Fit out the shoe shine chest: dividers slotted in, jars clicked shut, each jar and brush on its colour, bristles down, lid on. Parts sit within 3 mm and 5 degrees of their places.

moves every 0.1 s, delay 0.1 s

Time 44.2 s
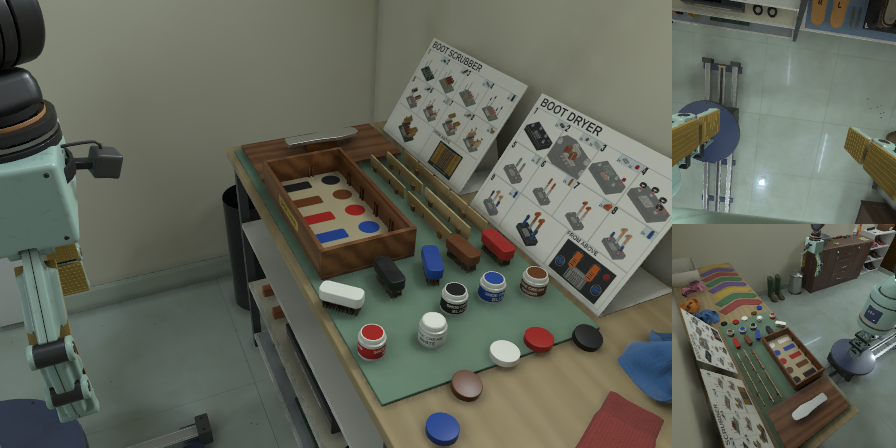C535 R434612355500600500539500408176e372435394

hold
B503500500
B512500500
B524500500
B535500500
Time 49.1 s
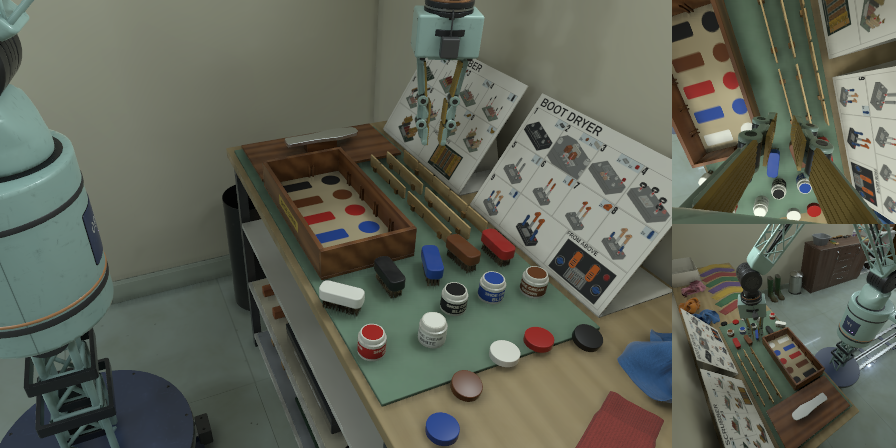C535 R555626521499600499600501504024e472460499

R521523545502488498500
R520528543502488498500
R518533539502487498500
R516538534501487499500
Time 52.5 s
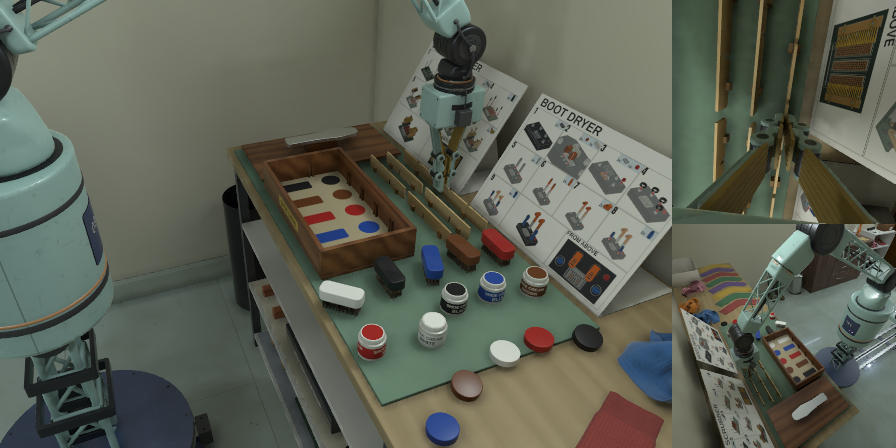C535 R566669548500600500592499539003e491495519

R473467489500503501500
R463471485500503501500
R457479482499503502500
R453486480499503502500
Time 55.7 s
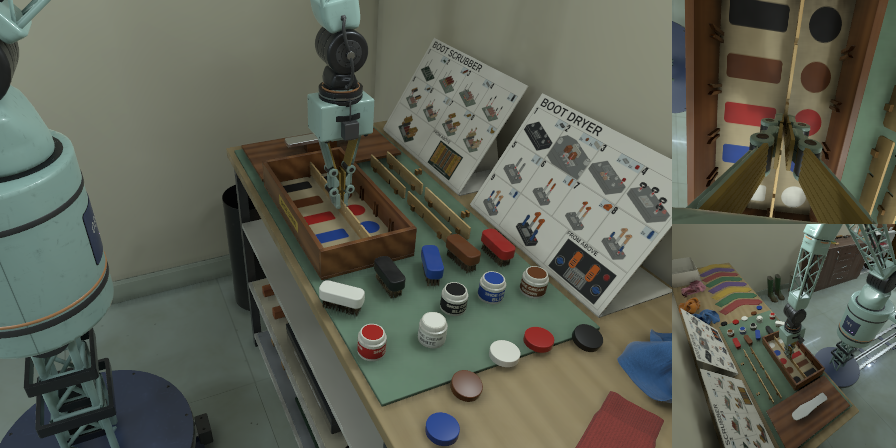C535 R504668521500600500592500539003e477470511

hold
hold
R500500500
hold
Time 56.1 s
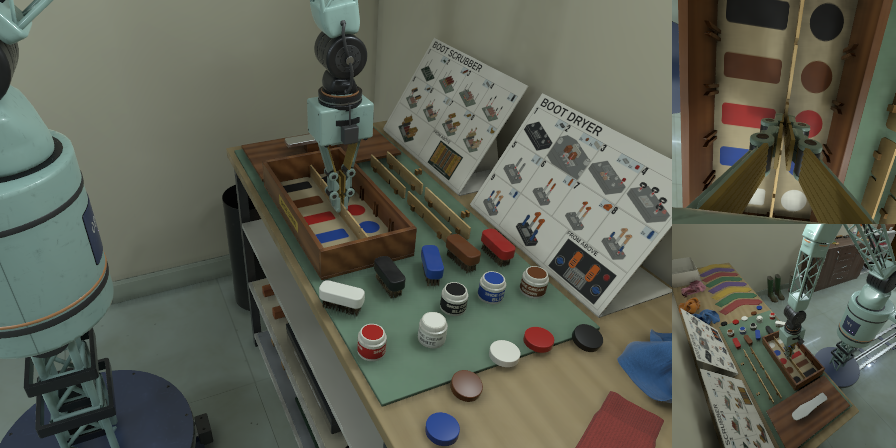C535 R504669521500600500592500539003e477470511

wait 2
R500500500500500500518
hold
R499501499
hold
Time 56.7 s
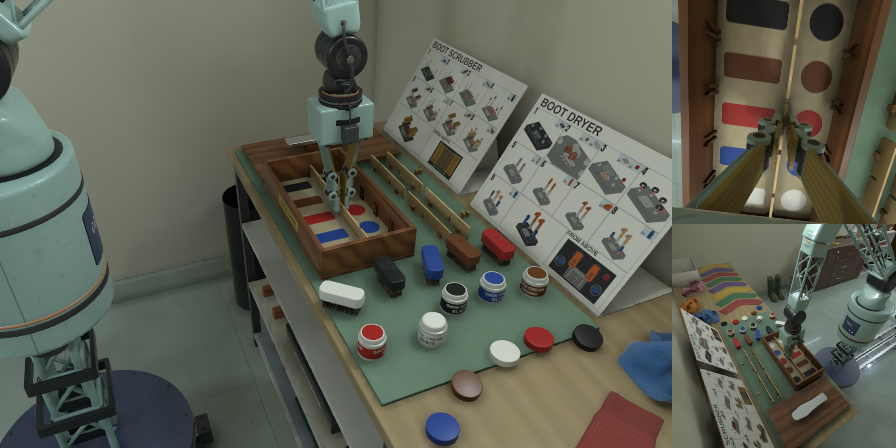C535 R504669521500600500592500539023e477470511

hold
hold
hold
hold
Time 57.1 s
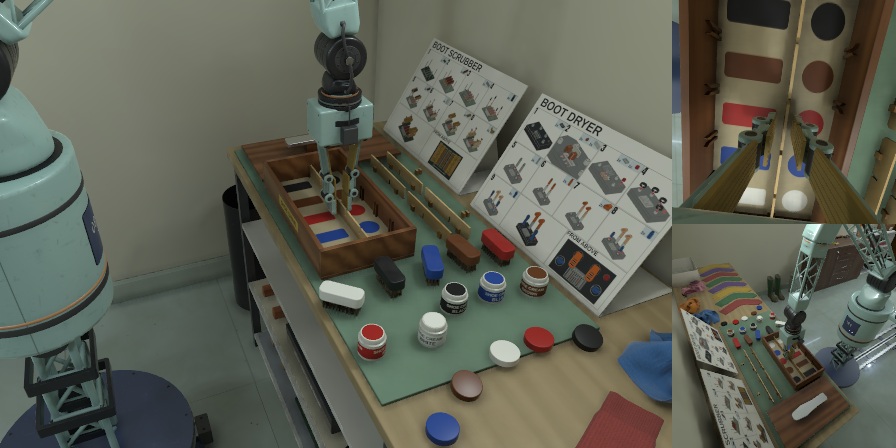C535 R504669521500600500592500539024e477470511

hold
R500490500
R502478500
R509467499
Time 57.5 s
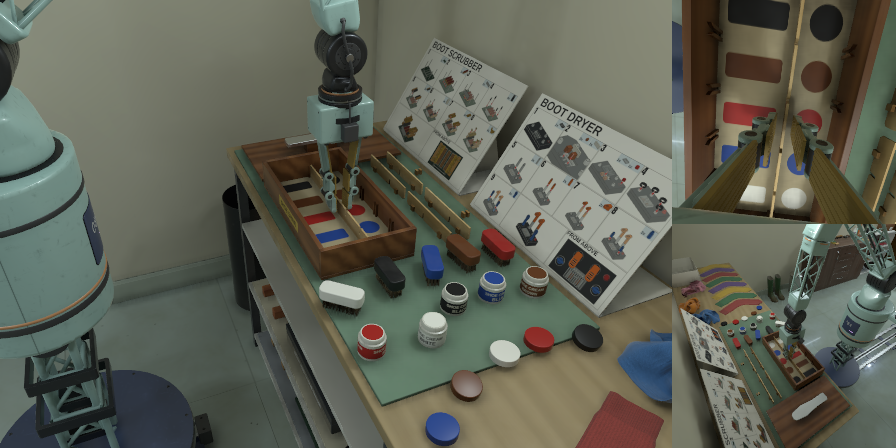C535 R504665521500600500592500539024e474466510

R520464498
R533471495
R545482493
R552493492
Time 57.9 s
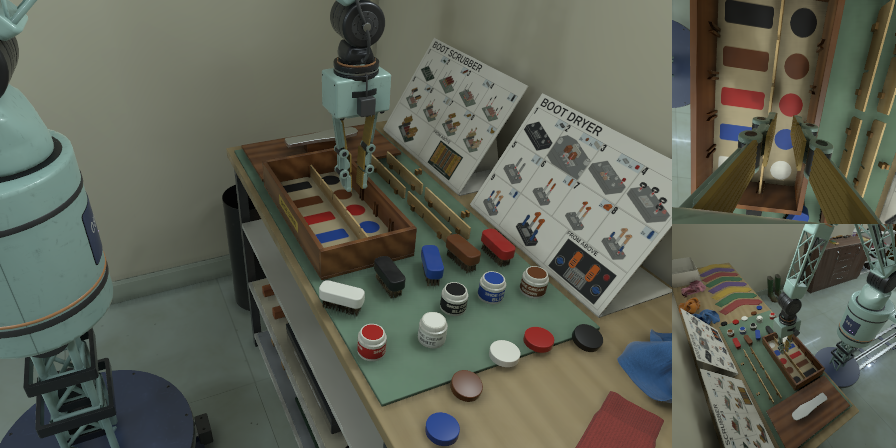C535 R517652519500600500592500539024e471460504

R553497492
R553500492
R553503492
R551508492
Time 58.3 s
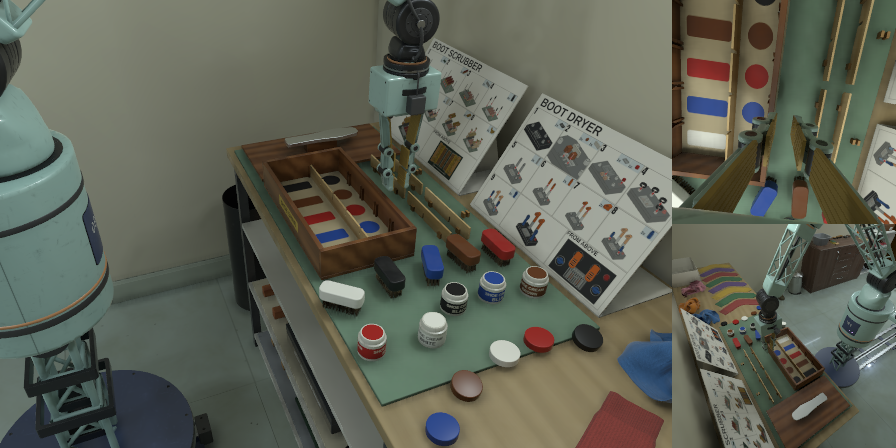C535 R540652516498600500592502539024e479468500

R547513493
R532518495
R517518498
R506511499
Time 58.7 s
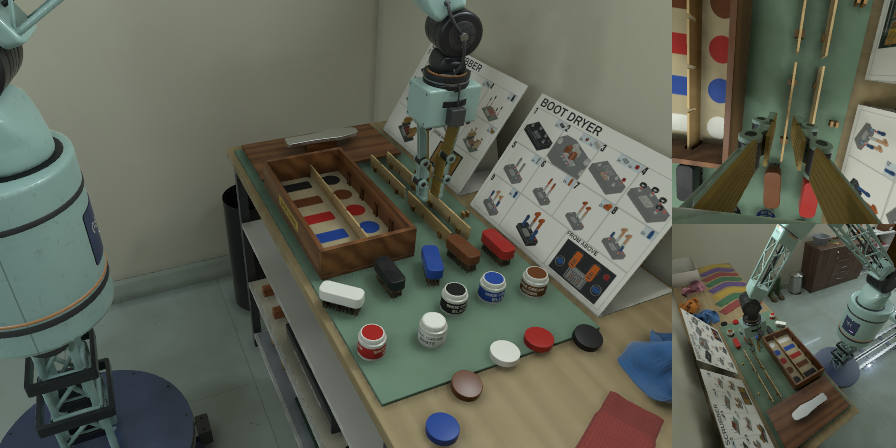C535 R555658514498600500592502539024e488479498

hold
R500500500
hold
hold
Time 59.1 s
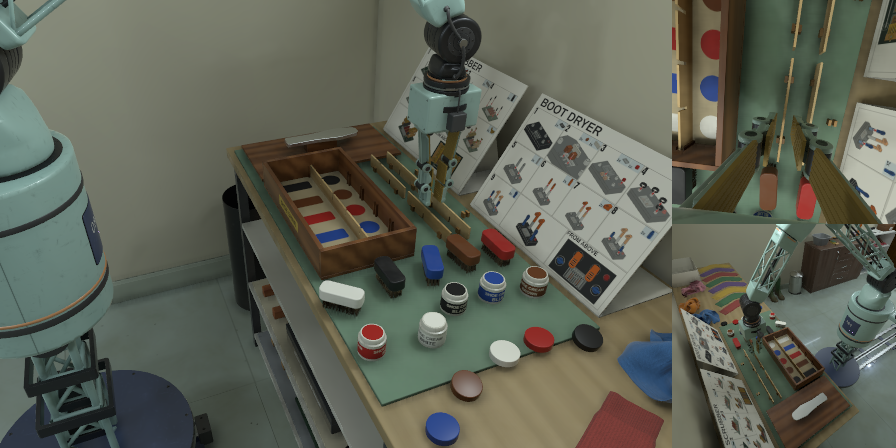C535 R555659514500600500592500539024e488479498

hold
R500506500
R500514501
R500522501
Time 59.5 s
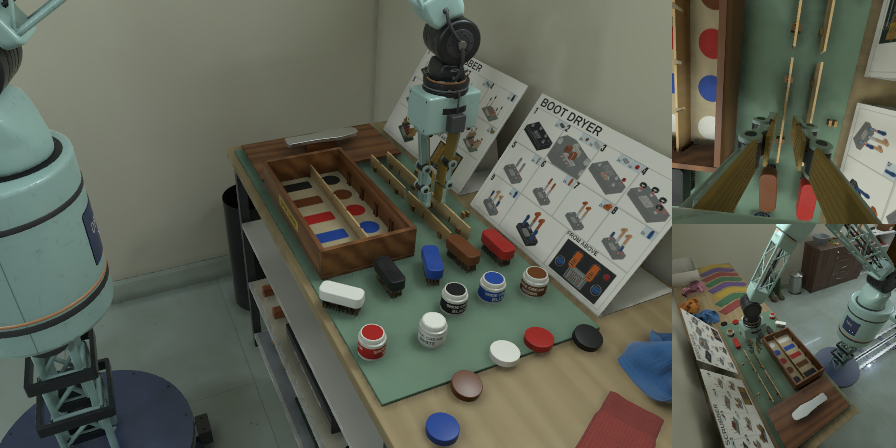C535 R555662514500600500592500539024e489481498

R500525500
R500522500
R500515500
R500507500
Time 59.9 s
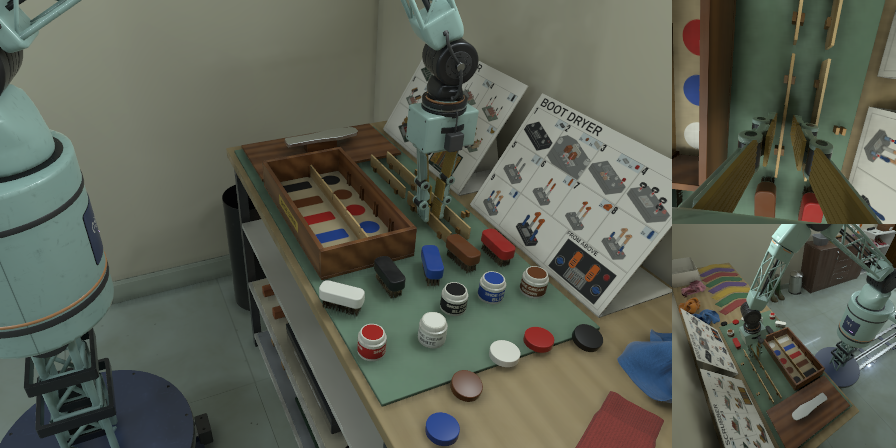C535 R555671514500600500592500539024e493487499

hold
hold
hold
R500500500500500500476
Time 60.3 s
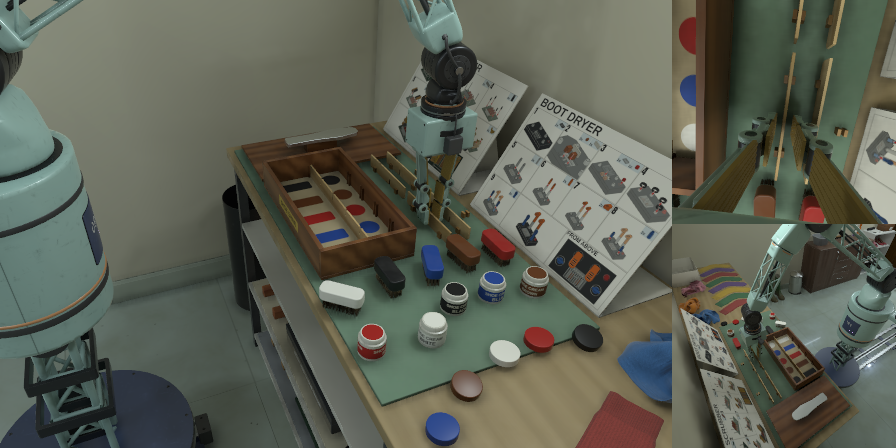C535 R555671514500600500592500539024e493488499

hold
hold
hold
hold
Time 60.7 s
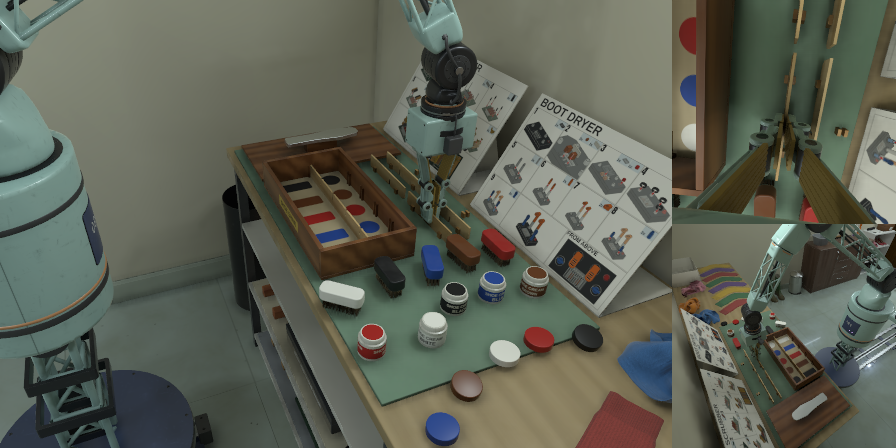C535 R555671514500600500592500539003e493488499

hold
hold
hold
R500491500500502500500
R499481501500504500500
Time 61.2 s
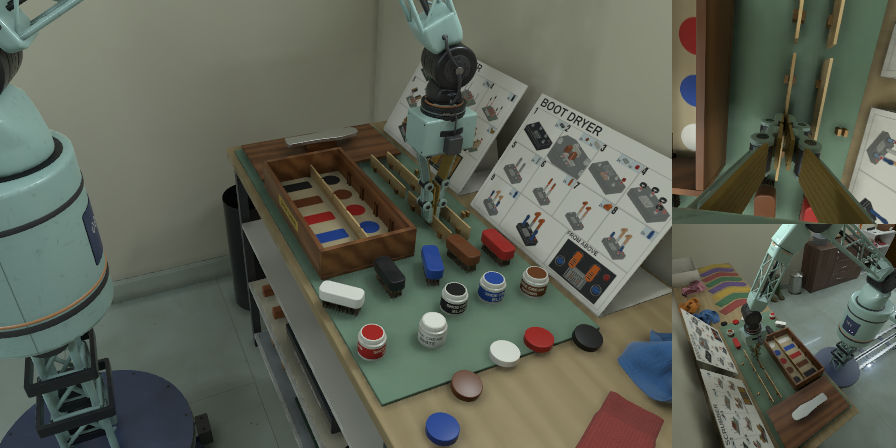C535 R555670514500600500592500538003e492487499

R495470503500510500500
R490466505500516500500
R481467508500518500500
R474474512500518501500
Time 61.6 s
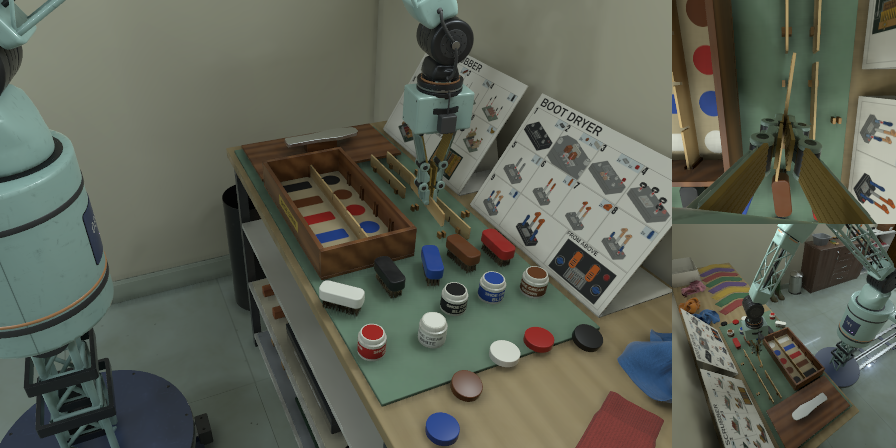C535 R551657516501600500598499518003e484475500

R469482515500518502500
R466487516500518502500
R464491516500517502500
R463495517500518502500
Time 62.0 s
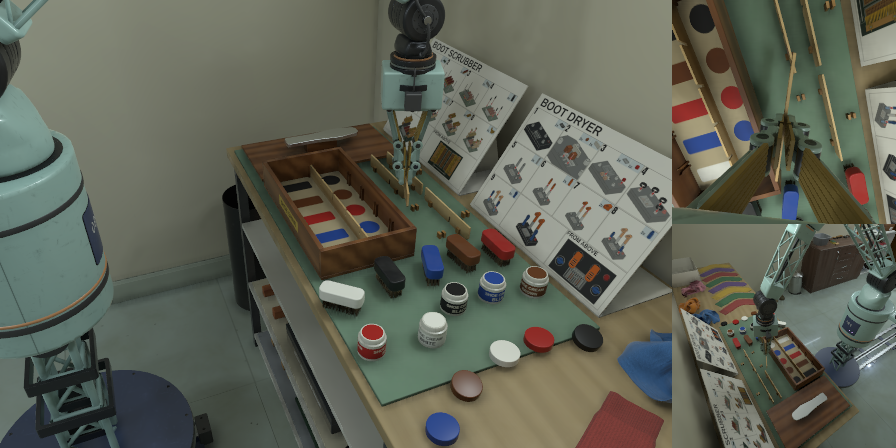C535 R536650523501600500600499491003e475465504

R464498517500518501500
R463500517500518502500
R463500517501518502500
R463500517501518501500
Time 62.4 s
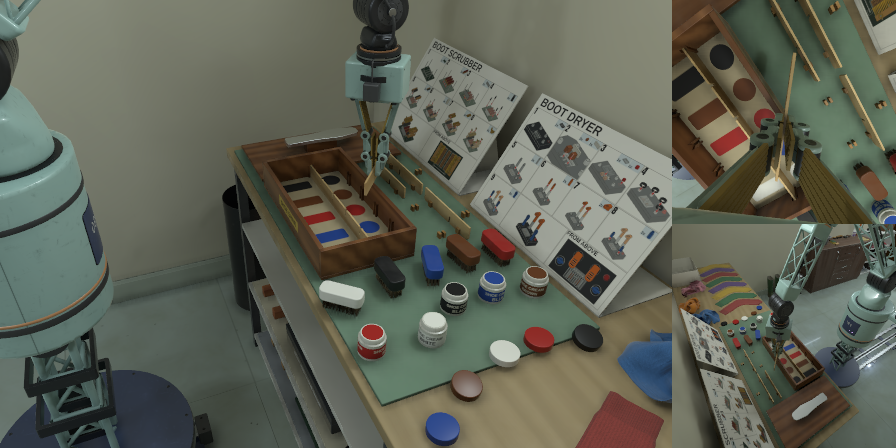C535 R520649530501600500593499463003e468460511

R463500517501518501500
R463500516500518502500
R463500516500517502500
R463501517501517502500
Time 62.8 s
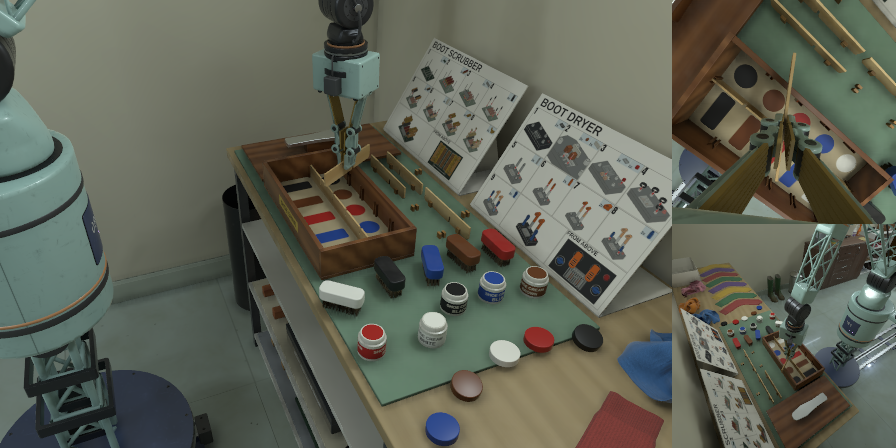C535 R504650537501600500580499440003e461456518

R464500517501518501500
R467500515500517502500
R473500512500513502500
R482500508501508502500
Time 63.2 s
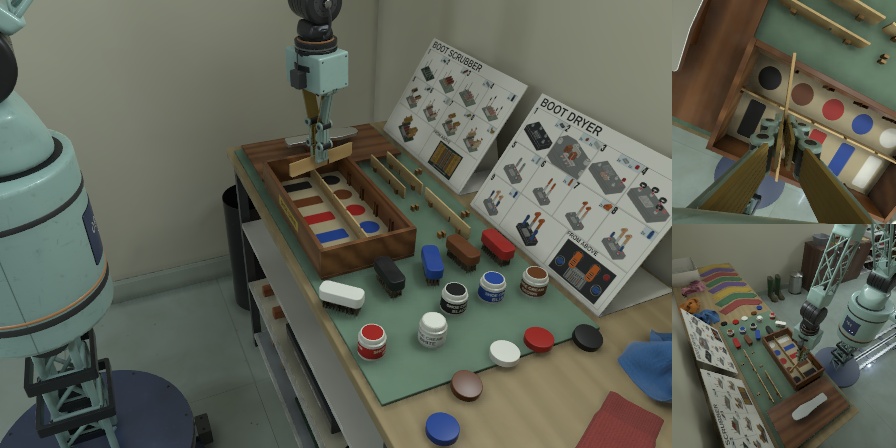C535 R489649544501600499562499422003e454454525

R492500504501504501500
hold
hold
hold
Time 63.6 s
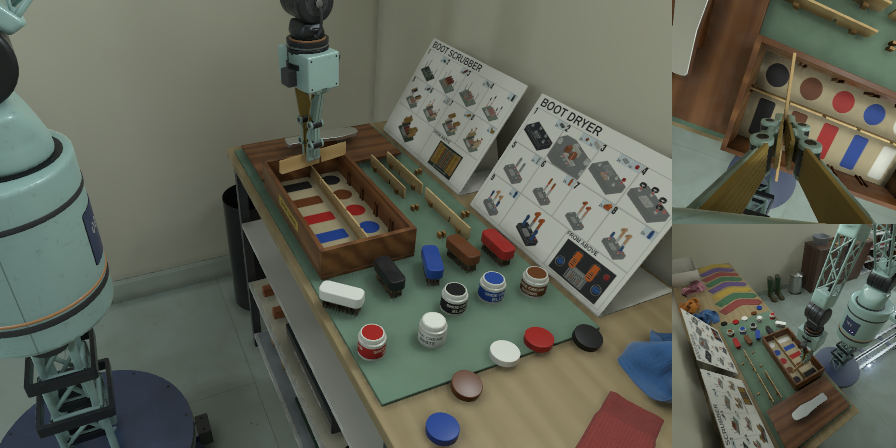C535 R487649545500600500560500420003e454453525

R500503500
R500506500
R501511501
R500514501500501500500
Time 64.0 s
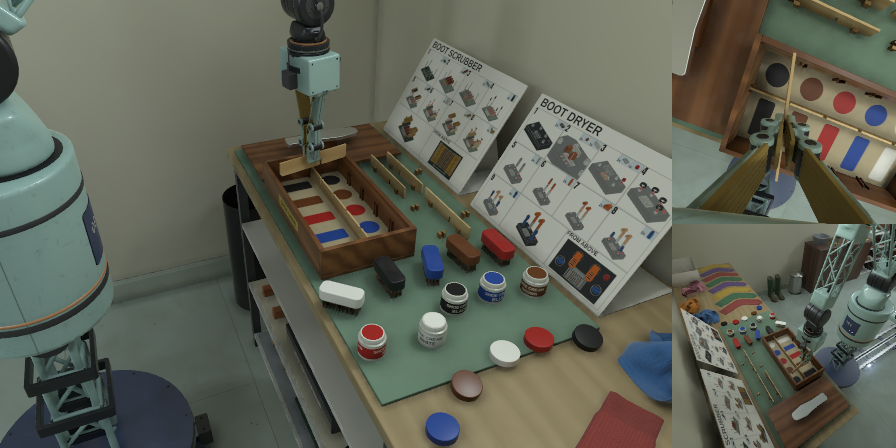C535 R487652545500600500560500420003e456455526

R500514500500507500500
R499511500500513500500
R499510501500515500500
R500510501500514500500
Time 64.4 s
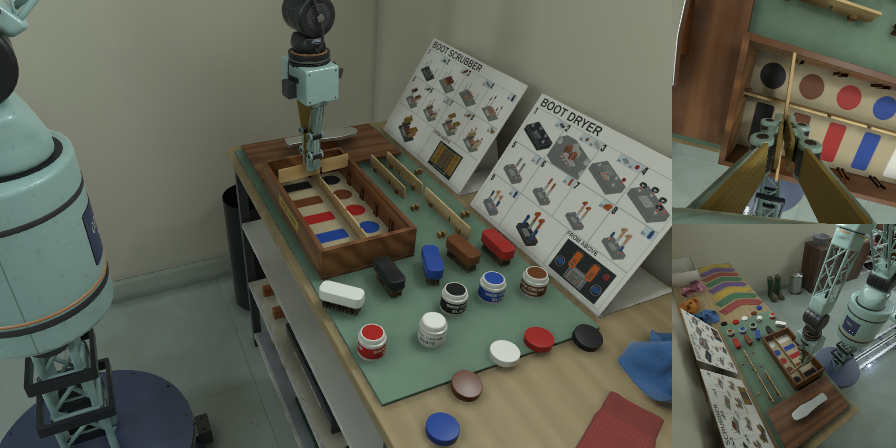C535 R487658545500600500546500411003e459460529

R500511500500509500500
R500514500
R500517500
R500517500
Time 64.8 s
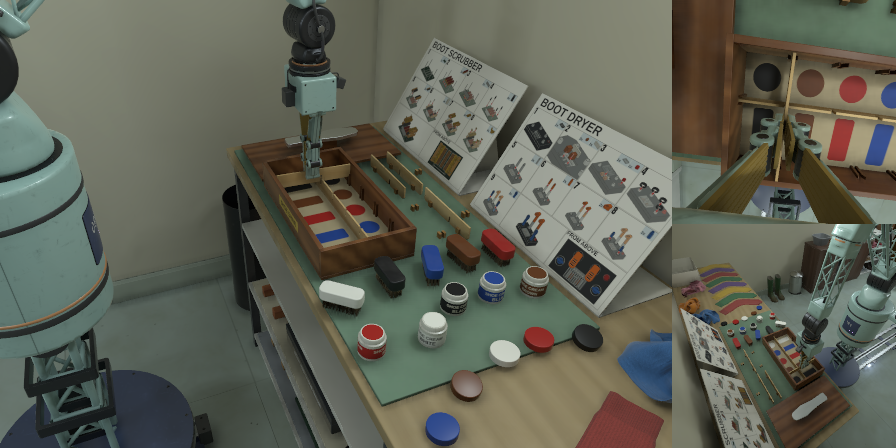C535 R487664545499600500539500408003e463465531

R500515500
R500512500
R500507500
hold
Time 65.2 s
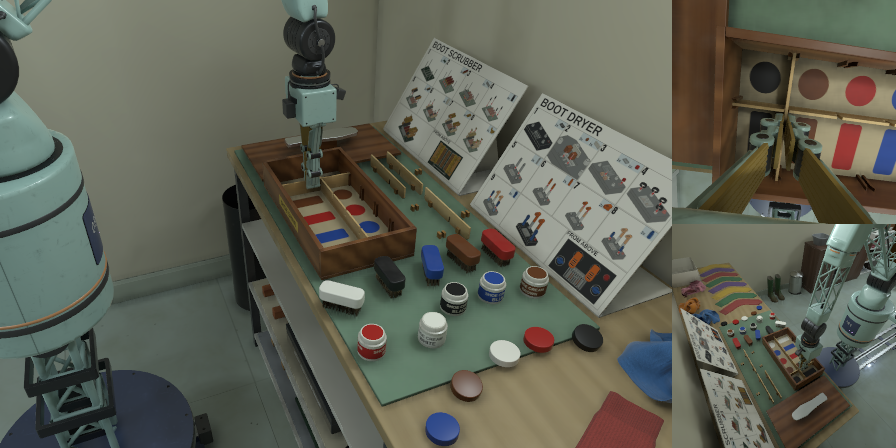C535 R487669545500600500539500408003e466469533

hold
hold
R500501500500500501518
hold
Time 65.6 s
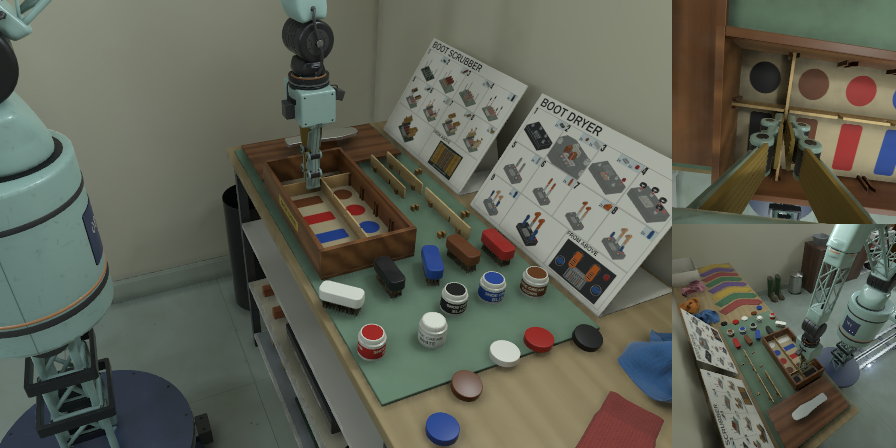C535 R487669545500600500539500408003e466469532

hold
R500500500
hold
hold
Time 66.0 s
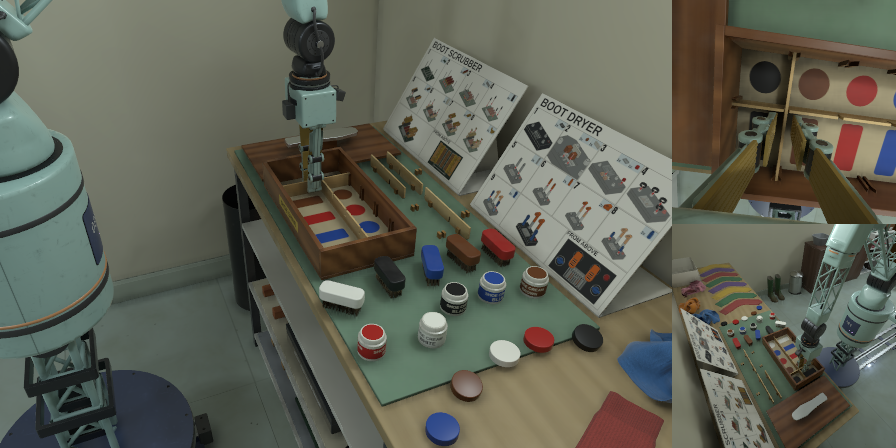C535 R487669545500600500539500408024e466469532

hold
hold
hold
R500490500
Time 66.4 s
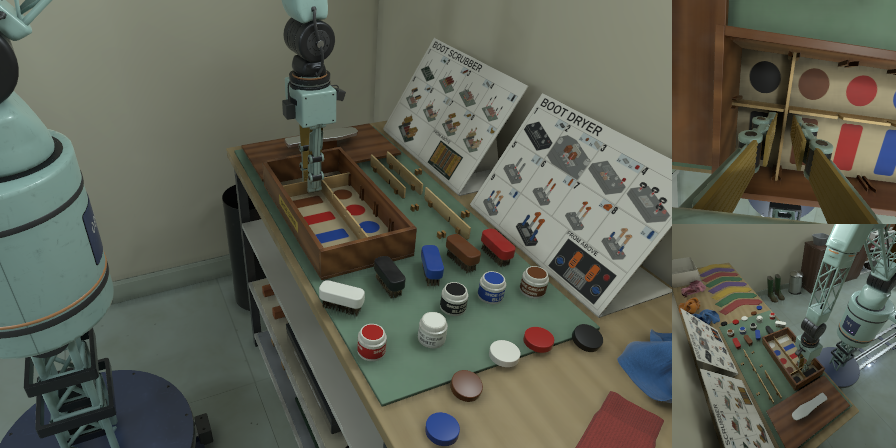C535 R487669545499600500539500408024e466469532

R501479500500499500500
R503471501500494500500
R508472503500489500500
R515477506500485500500
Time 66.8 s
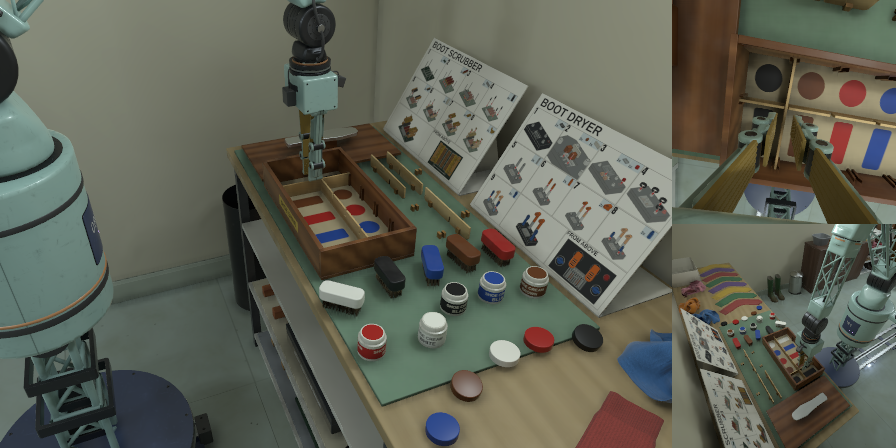C535 R489658546500600500547500412024e460460528

R521484507499482500500
R525490508499481500500
R526493509500482500500
R527495509500482500500
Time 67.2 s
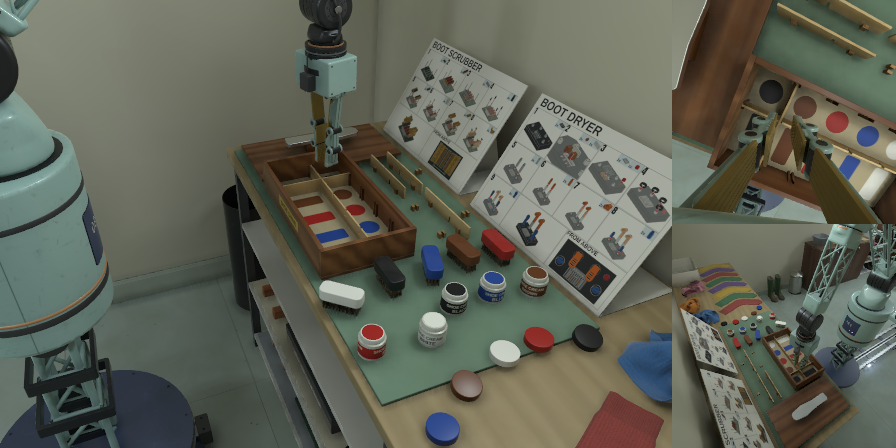C535 R499653549499600500569500428024e460459527

R527496510500482500500
R527497510501482499500
R527498509501482499500
R527499508500482499500
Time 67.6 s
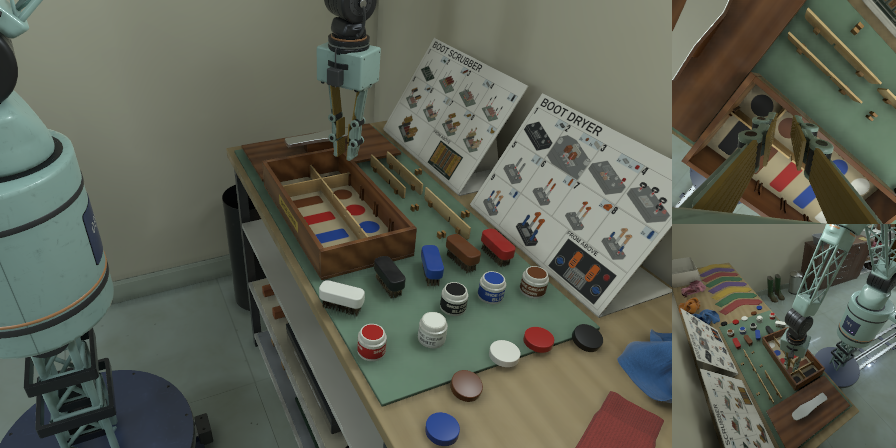C535 R511651554499600500587501450024e463462527

R527500509500482499500
R527500509501482498500
R527501509501482498500
R526501509500482499500
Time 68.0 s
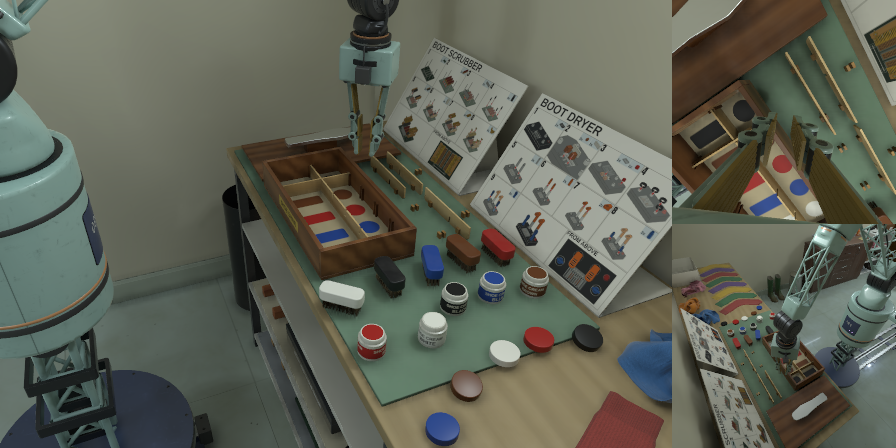C535 R522651557499600500597501476024e467467527

R527501510500482499500
R527502509501482499500
R527504509501482499500
R527505509501482499500
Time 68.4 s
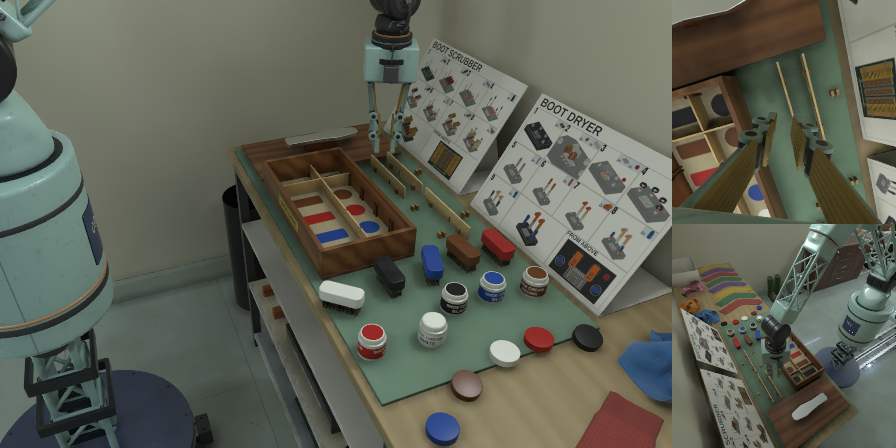C535 R534652562499600500600501504024e472473528

R525506509500482499500
R524510508500482498500
R521513507501483498500
R514514504501487498500
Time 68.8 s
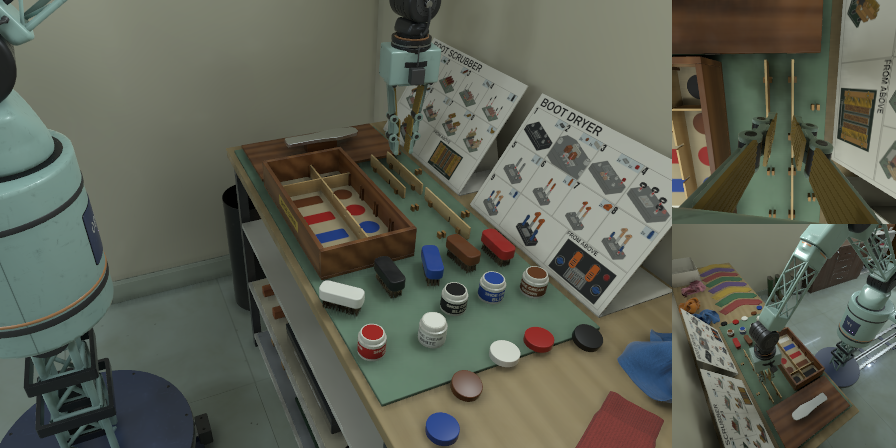C535 R545656565499600499595501531024e478482530

R506511502501492499500
R502506501501496499500
hold
R499500499500500499500
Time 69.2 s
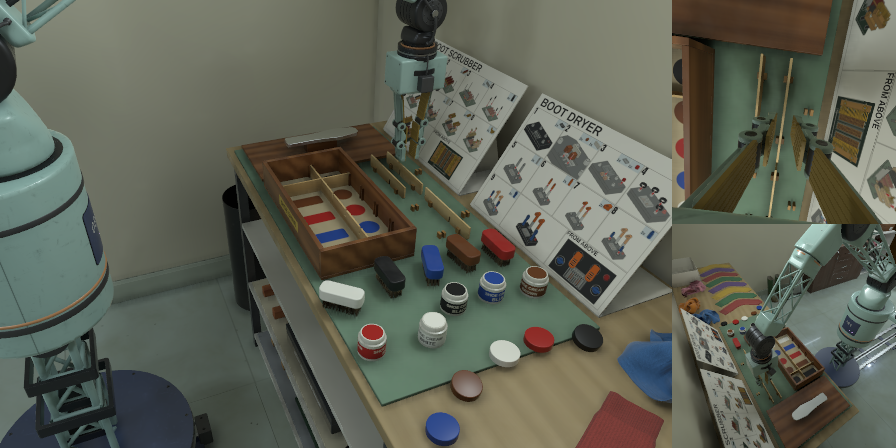C535 R547659566499600500592501539024e479484531

hold
hold
R500506501
R500513501
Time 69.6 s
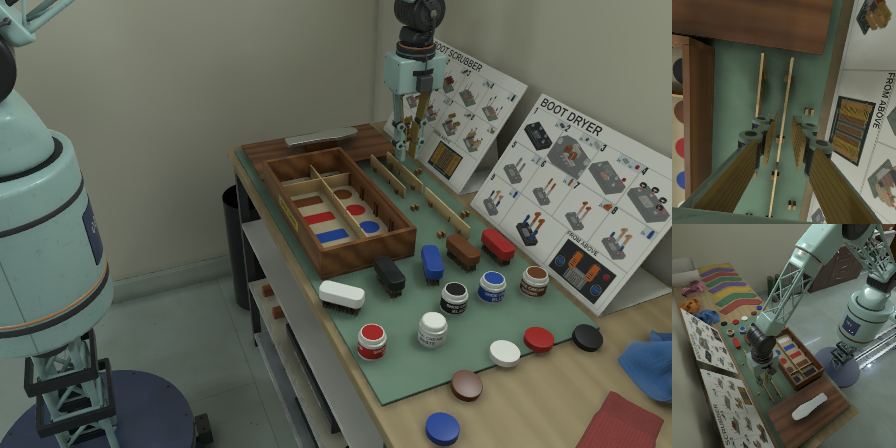C535 R546660566500600500592500539024e479485531

R500521501
R499525500
R499522500
R500515500
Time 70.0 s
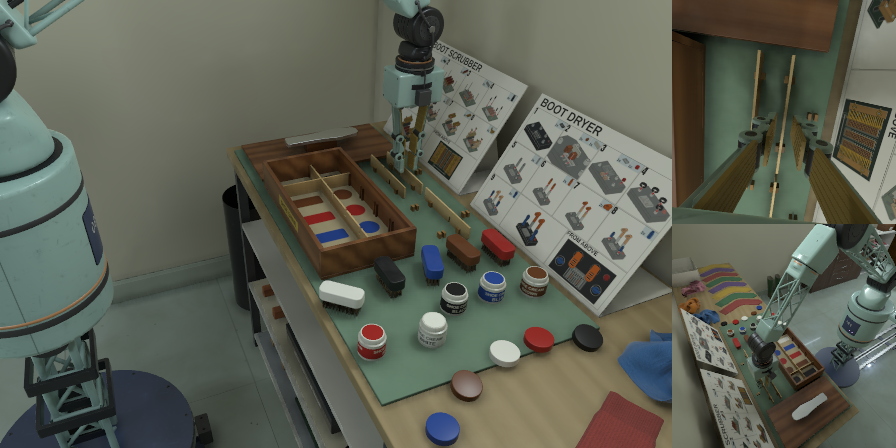C535 R546669566499600500592501539024e483491533

R500507499
hold
R500499500
hold
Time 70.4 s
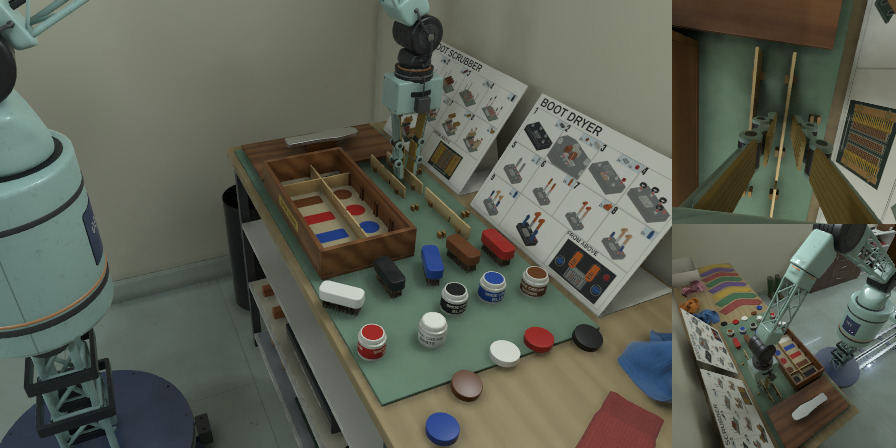C535 R546671566500600500592500539024e483492533

R500500500500500500476
R500500500
hold
hold
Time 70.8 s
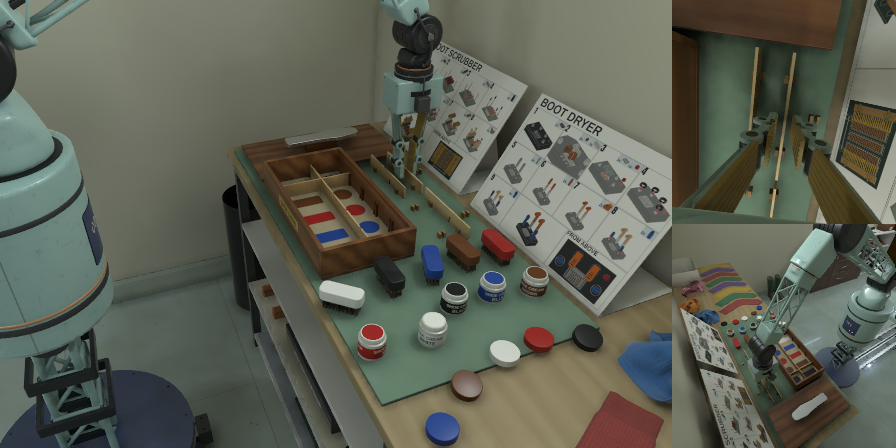C535 R546671566500600500592500539010e483492533

hold
hold
hold
hold
R500491500500501500500
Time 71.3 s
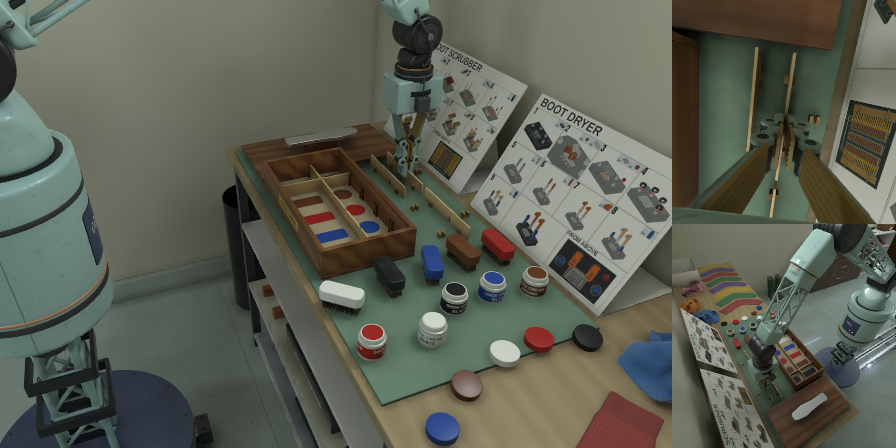C535 R546671566500600500592500539003e483492533

R499481499500504500500
R497473497500510500500
R493470495500516500500
R487470491500517500500
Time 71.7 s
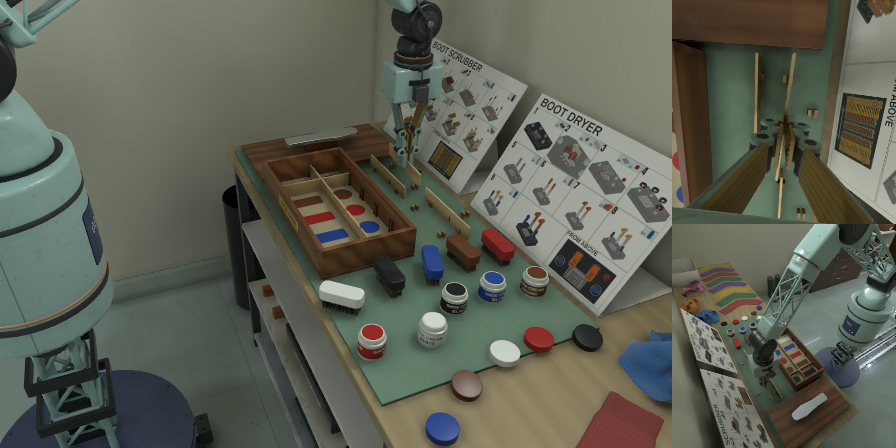C535 R545661565501600500597499525003e479484531

R482474487500518501500
R477481483500518502500
R475485481499518502500
R473490480499518501500
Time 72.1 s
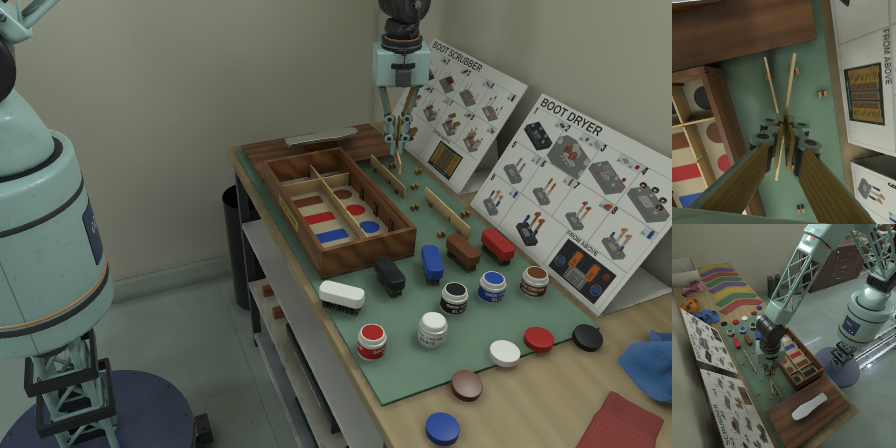C535 R536651558501600501600499498003e472472526

R472493479499518501500
R472496479499518502500
R472498480499518502500
R471500479499518502500
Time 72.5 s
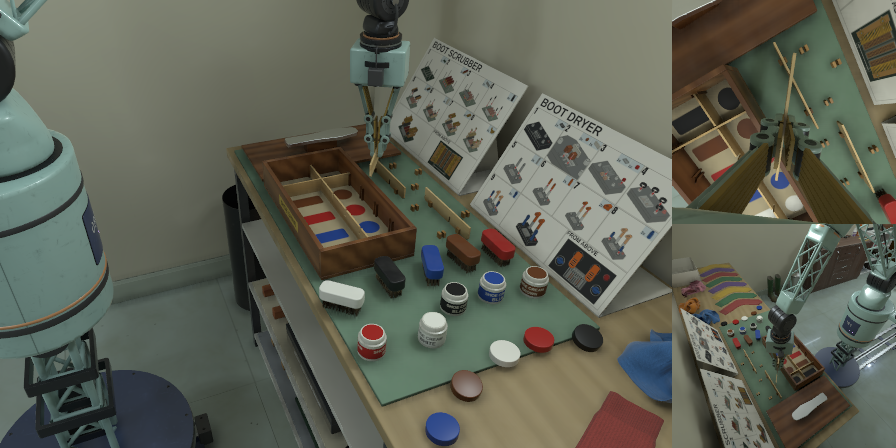C535 R523649549501600501595499470003e467464521

R471500479500518502500
R472499479500518501500
R472500478499518501500
R472500479499518501500
